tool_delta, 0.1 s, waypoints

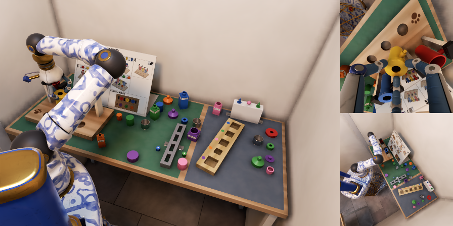R -455 674 886, 1 99 16, 2 -16 99, 44, tips 0 -31 146, 26 15 146, -25 15 146. Base. Camera 838, 3 66 75, 100 -5 0

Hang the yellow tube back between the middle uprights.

R491511499495503493486t500507498i492493497m507496498 B500500500
